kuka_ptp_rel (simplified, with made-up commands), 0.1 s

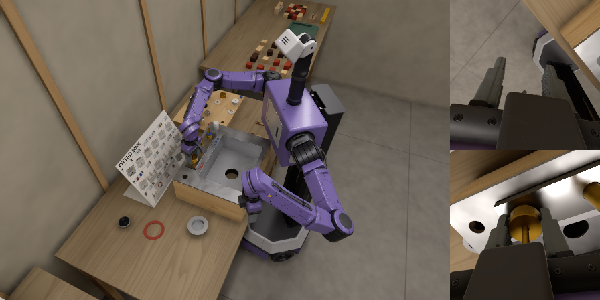R joints 94 16 85 84 61 105 -99, 513 -4 211, 0 0 -100, -73 -69 0, 41. L joints 153 100 53 128 -13 -157 101, 340 399 327, 0 0 -100, 0 -100 0, 51. Torso joints 761. Base. Camera 540 917 1323, -13 -64 -76, -98 20 0

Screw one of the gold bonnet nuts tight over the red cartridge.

R: PTP_REL {A1 -1.29, A2 0.07, A3 1.54, A4 0.07, A5 -2.06, A6 1.45, A7 10.94}
R: GRIP(31.3)
L: PTP_REL {A1 -0.03, A2 0.04, A3 0.02, A4 0.08, A5 -0.03, A6 0.01, A7 0.03}
